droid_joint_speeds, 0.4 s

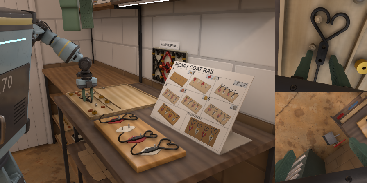R joints 147 57 -101 98 -60 113 -135, 380 -335 458, 0 0 -100, 0 100 0, 110. L joints 64 107 -92 105 91 -51 -65, 201 619 22, 0 0 -100, 89 46 0, 35. Torso joints 502. Base. Camera 453 -714 457, 3 96 -29, 100 -4 -2

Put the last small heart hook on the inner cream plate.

[0.00, 0.00, 0.00, 0.00, 0.00, 0.00, 0.00, 0.00, 0.00, 0.00, 0.00, -0.01, 0.00, 0.00, -0.02, 0.92, 0.000, 0.000, 0.000, 0.000]
